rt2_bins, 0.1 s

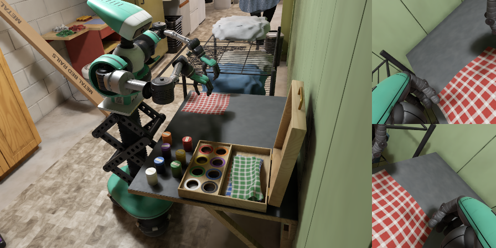R 412 99 120, 3 5 -100, 96 28 4, 34, tips 15 23 124, 21 71 125, 4 72 125, -13 72 122, -28 73 109. L 409 297 120, 4 -4 -100, -98 20 -4, 34, tips 15 -22 124, 21 -71 126, 4 -71 125, -13 -72 122, -28 -74 109. Base. Camera 776 -1253 837, -28 79 -55, 96 29 -8

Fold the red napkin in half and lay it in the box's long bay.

0 128 128 124 128 128 128 165 128 128 128 128 128 128 128 128 128 128 128 128 128 128 128 128 128 124 128 128 128 166 128 128 128 128 128 128 128 128 128 128 128 128 128 128 128 128 128 128
